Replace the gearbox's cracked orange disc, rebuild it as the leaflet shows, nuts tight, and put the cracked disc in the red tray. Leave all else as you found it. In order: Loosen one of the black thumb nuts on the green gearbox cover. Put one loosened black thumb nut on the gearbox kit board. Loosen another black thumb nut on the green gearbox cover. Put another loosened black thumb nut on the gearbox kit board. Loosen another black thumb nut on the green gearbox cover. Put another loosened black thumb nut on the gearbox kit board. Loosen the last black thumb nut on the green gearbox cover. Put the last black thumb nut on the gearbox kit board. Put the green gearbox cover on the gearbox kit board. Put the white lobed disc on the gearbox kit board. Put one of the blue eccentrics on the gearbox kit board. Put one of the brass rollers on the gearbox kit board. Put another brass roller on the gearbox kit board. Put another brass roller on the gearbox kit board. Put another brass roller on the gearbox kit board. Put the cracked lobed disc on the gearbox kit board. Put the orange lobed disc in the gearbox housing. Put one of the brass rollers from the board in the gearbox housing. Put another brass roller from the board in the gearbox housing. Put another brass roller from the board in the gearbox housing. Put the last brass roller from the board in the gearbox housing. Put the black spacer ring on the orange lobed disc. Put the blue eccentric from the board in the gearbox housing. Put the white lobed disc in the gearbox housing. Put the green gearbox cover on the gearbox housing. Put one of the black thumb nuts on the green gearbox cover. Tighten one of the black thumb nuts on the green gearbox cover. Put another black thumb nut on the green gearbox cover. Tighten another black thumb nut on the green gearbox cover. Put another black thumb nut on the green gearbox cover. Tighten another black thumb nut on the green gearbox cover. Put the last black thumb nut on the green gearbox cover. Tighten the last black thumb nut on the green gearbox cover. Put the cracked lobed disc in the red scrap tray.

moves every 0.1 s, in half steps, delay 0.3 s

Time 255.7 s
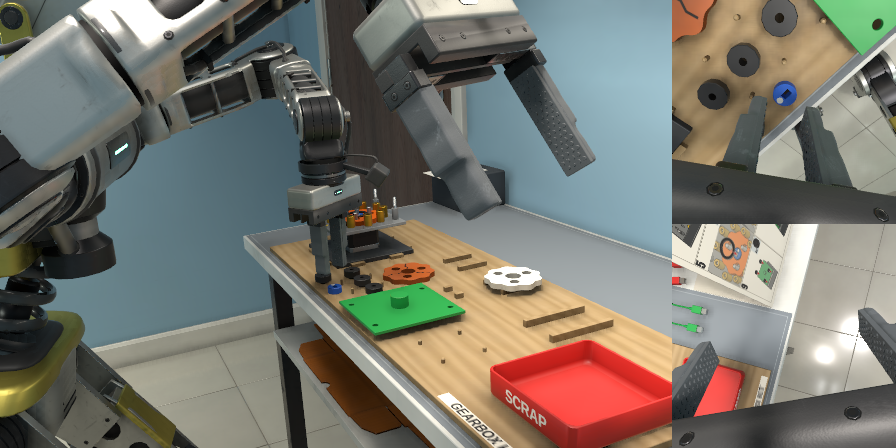C516 R531528347541583462432500426110e449516346 L493589485500600500438500422028e474518553

L500514500
hold
hold
hold
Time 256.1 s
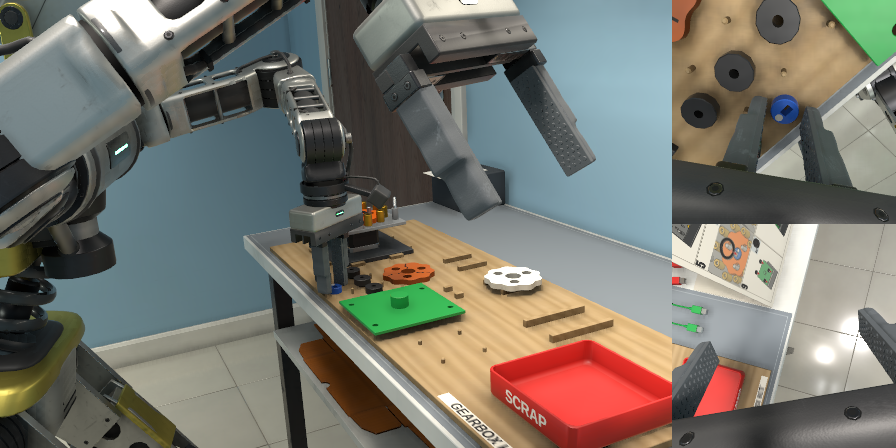C516 R531528347541583462432500426110e449516346 L493594485500600500438500422028e475521552

L500500500498500500472
hold
L500500500500500500500
hold
L500488500e498486498
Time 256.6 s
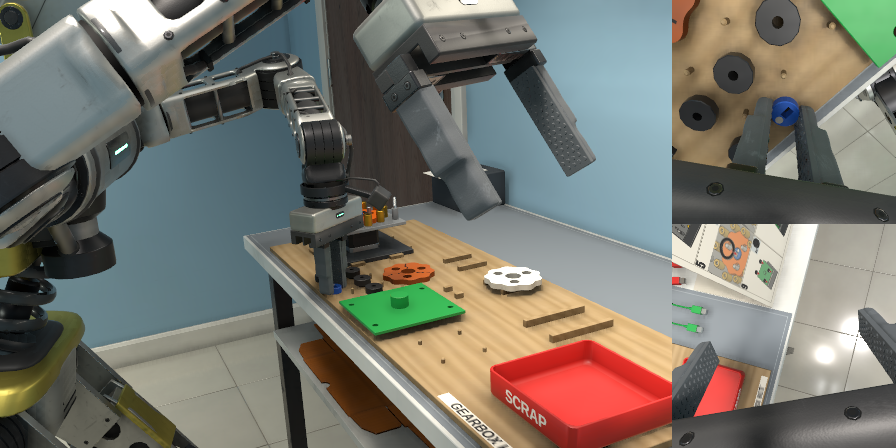C516 R531527347541583462432500426110e449516346 L493594485500600499438500422019e475521553

L500470502
L500446500
L500424500
L502406506
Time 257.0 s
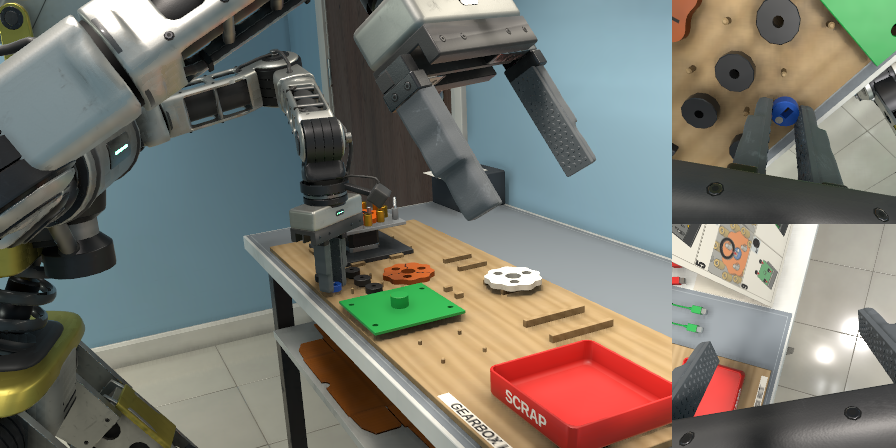C516 R531528347541583462432500427110e449516346 L493590485500600500438500421019e475519552

L503394520e475450517
L510410548e464460538
L516444585e455486562
L523478613e449508576
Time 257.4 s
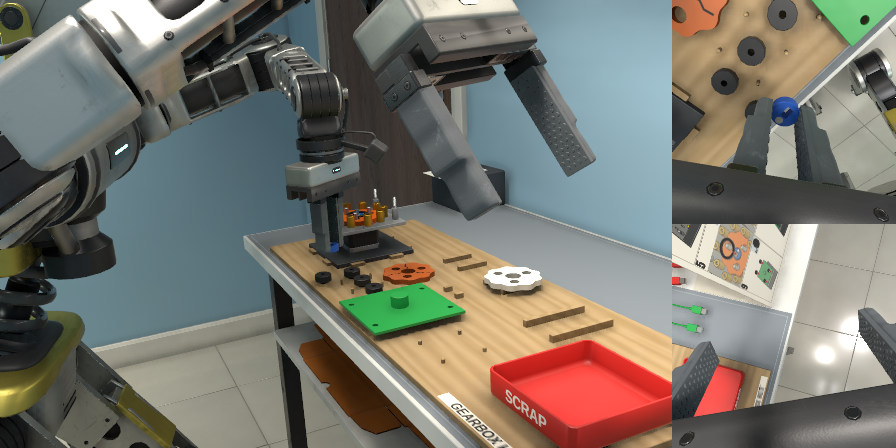C516 R531527347541583462432500426110e449516346 L494569488500600500438500422019e471510555

L525494623
L525500623
L525502621
L521512605
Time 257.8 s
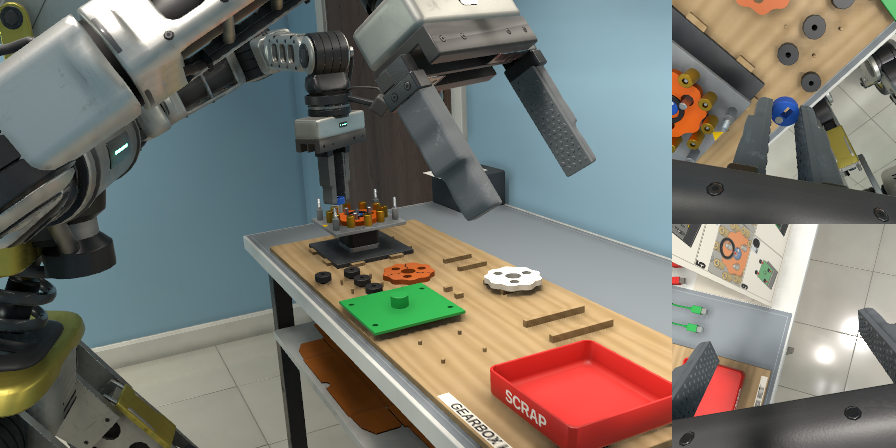C516 R531528347541583462432500426110e449516346 L498564508500600499438499422019e460510570

L516532581e469520531
L512542551
L505540520502500500500
L500528504
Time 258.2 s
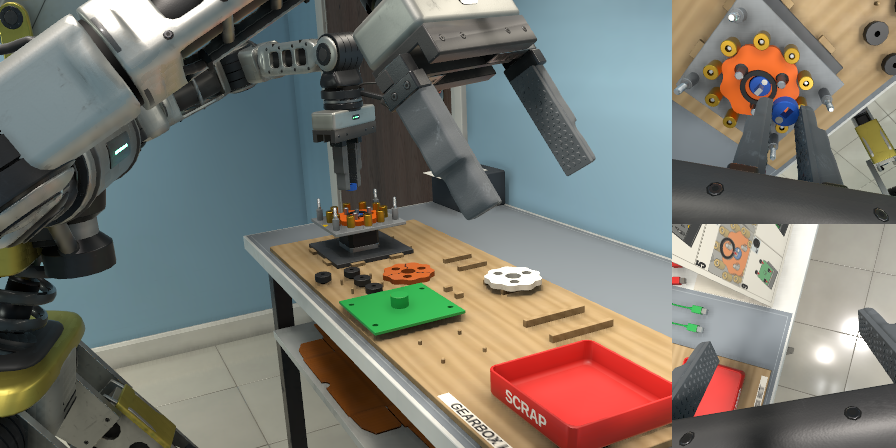C516 R531527347541583463432500426110e449516346 L503569532500600500438500422019e451516580

L500514500
hold
L500500500
hold
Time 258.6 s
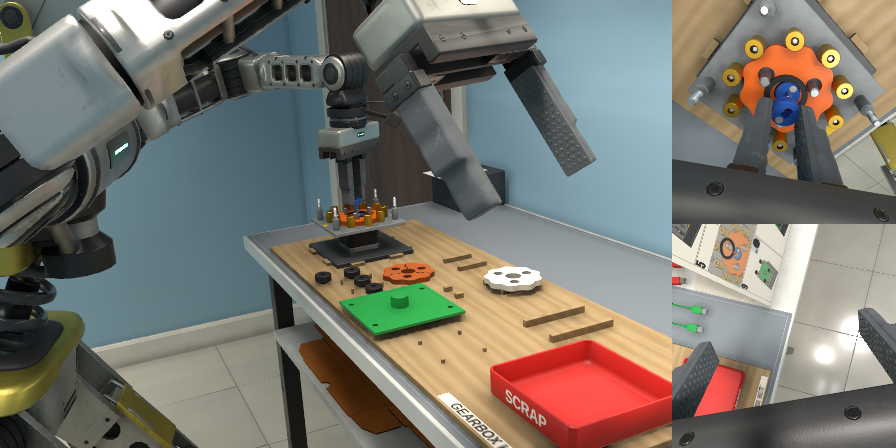C516 R531528347541583462432500426110e449516345 L503574533500600501438500422019e450518582

hold
L500506498498500498500
L500510498498498498500
L500510500
L500508500
L500506500
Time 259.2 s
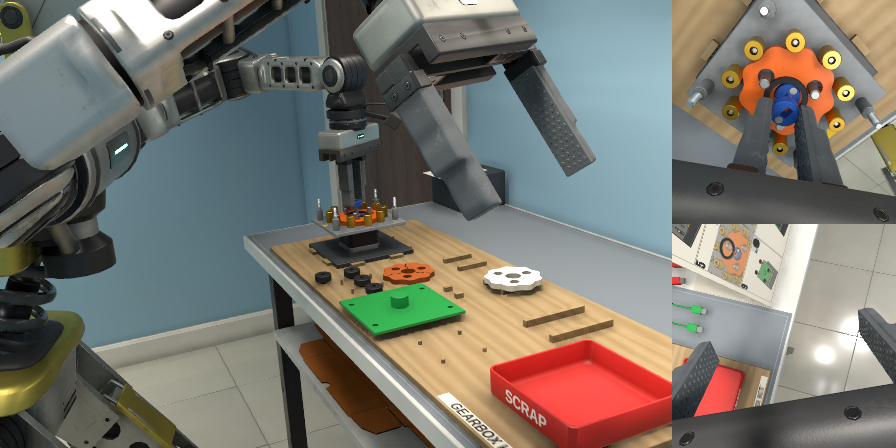C516 R531528347541583462432500427110e449516345 L503575533501600500438500421019e450519582

L500504500
L500506500
L500508500
L500508500
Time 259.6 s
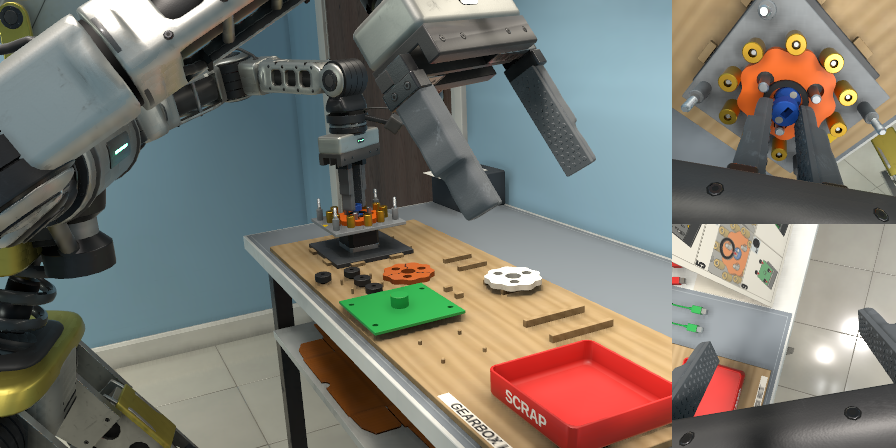C516 R531528347541583462432500427110e449516345 L503576533501600500439500421019e450519582

L500508500
hold
hold
L500502500500500500515
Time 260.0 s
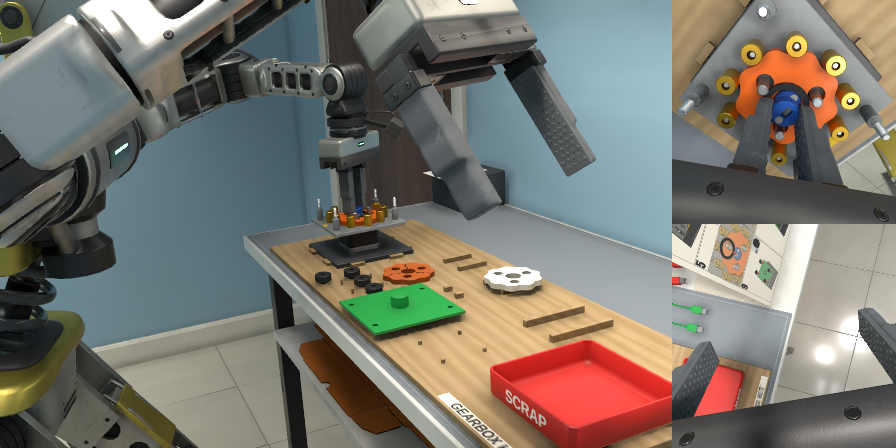C516 R531528347541583462432500426110e449516345 L503578533501600500439500421019e450520582

L500502500500500500509
hold
hold
L500496500
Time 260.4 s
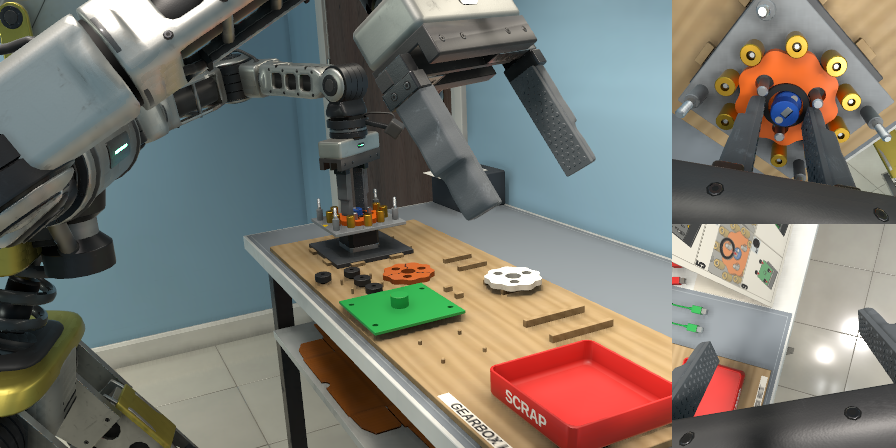C516 R531528347541583462432500426110e449516345 L503578533501600500439500421028e450520582

L500478500
L502458496500502500500
L513442487504514504500
L525440473508528508500e542460456
L540458456513542513500e565464433
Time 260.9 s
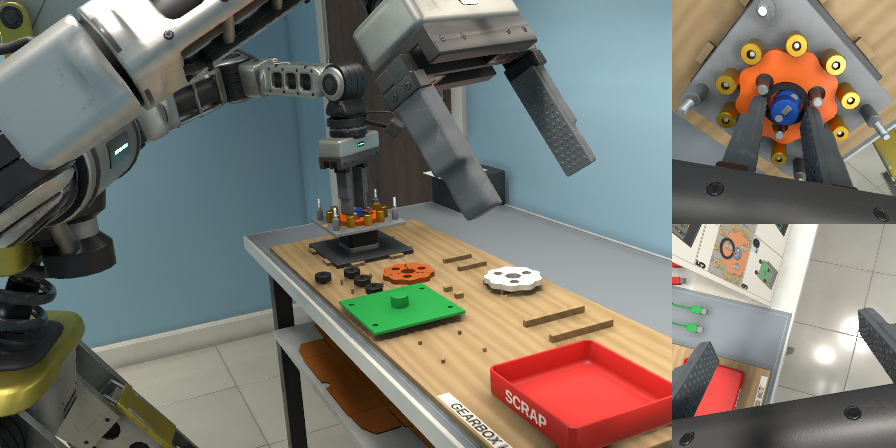C516 R531527347541583462432500427110e449516345 L504574533501600500438500421028e450519582

L550482446519552515500
L557498440521558515500
L561500439523560513500
L563500439526562509500
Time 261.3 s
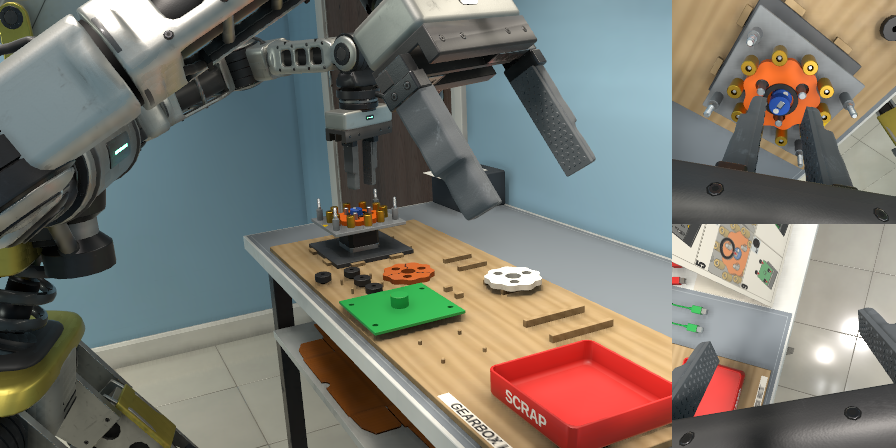C516 R531527347541583462432500427110e449516345 L510565526495600508422500438028e463512569

L565498439528562507500
L567498439528562503500e537494384
L569498439528562499500
L571496437528564495500
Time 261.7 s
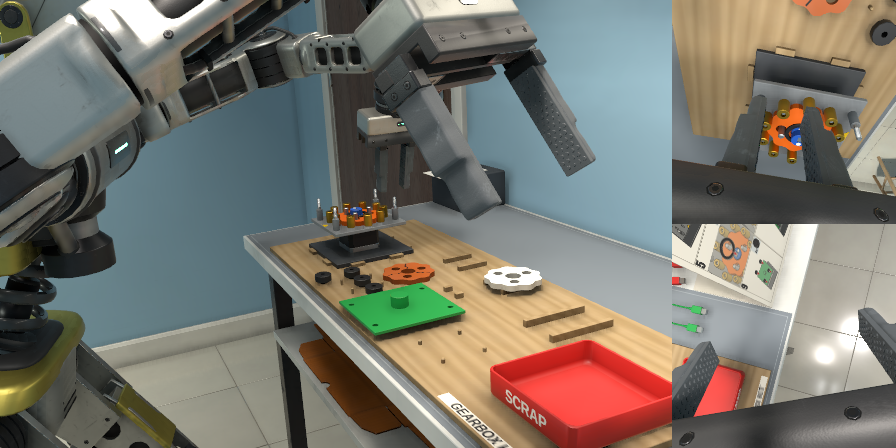C516 R531528347541583462432500427110e449516345 L524564511494595531401500484028e476512545

L573498437526564493500
L575496435527562489500
L575496433525562485500
L575502433523562483500
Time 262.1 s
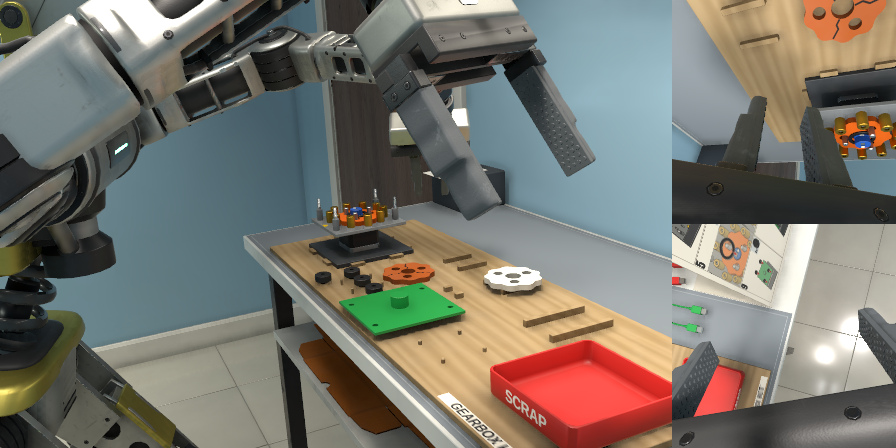C516 R531528347541583462432500427110e449516345 L537564499511588547403499524028e480513522

L571512437521558483500
L556540450515546485500e499522468
L538566466509530488500
L519564485504516494500
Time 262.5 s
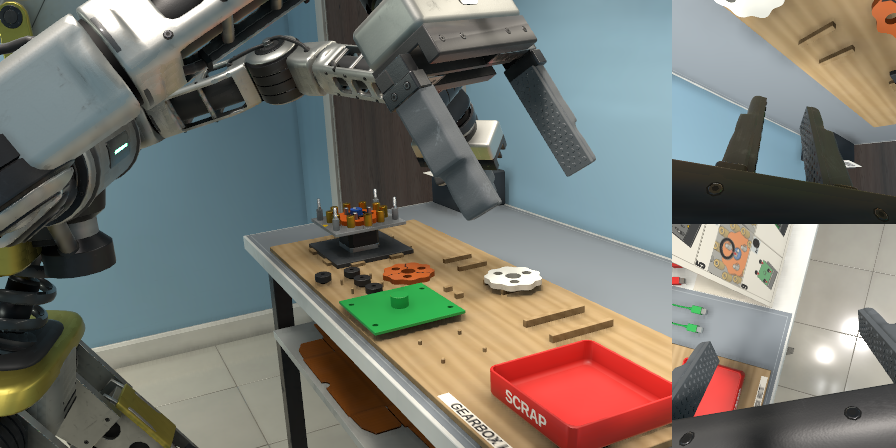C516 R531527347541583462432500427110e449516345 L552564485541577550423500563028e479517508

L506548496
L502524502
hold
hold
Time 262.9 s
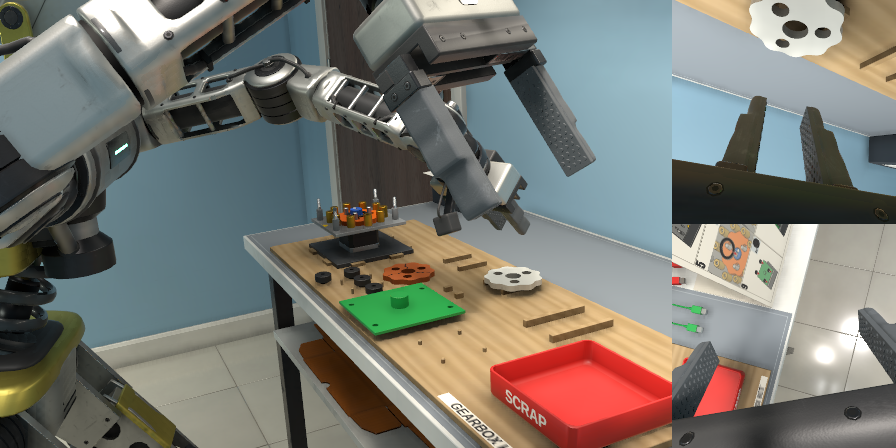C516 R531528347541583462432500426110e449516346 L559575478554571545436499577028e480523505

hold
L500504500500500500540
L500506500500500500540
L500508500500500500540
L500508500500500500519
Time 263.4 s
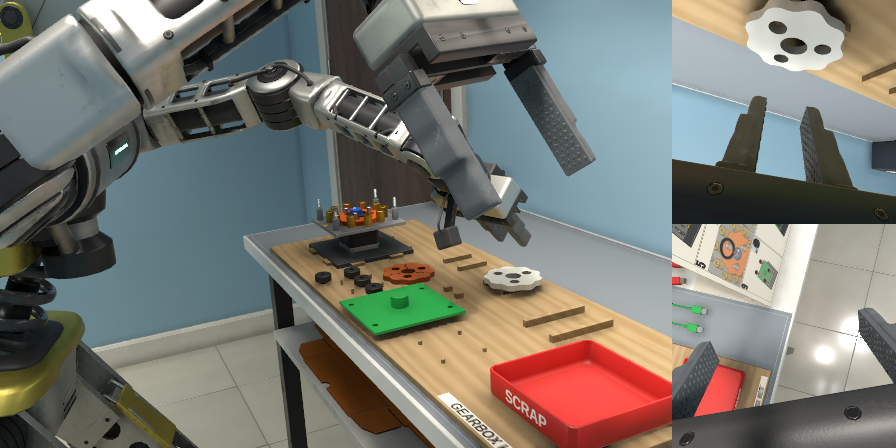C516 R531527347541583462432500426110e449516346 L559578478555571545436500577037e480524505

L500520500
L500532500
L500540498
L500542498e502536498
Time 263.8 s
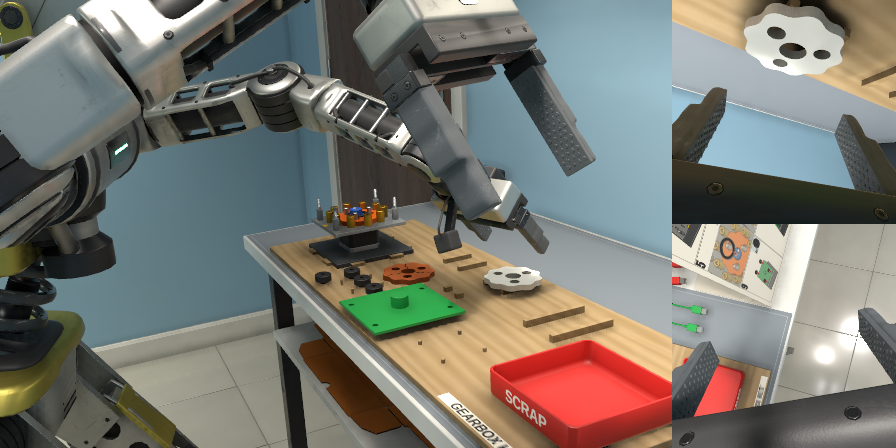C516 R531528347541583462432500426110e449516346 L559579479555571545436500577086e480525505

L500536500
L500526502
L500512500
hold
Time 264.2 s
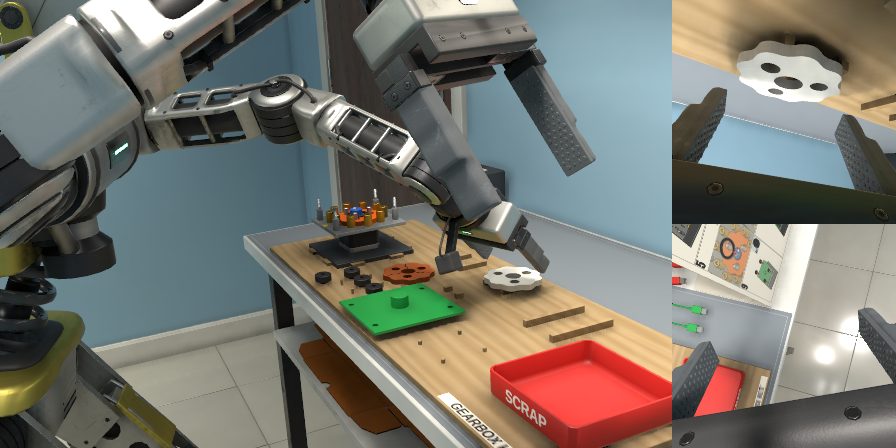C516 R531528347541583462432500427110e449516346 L559589478554571545436500577086e481531504

hold
L500500500500500500480
hold
hold
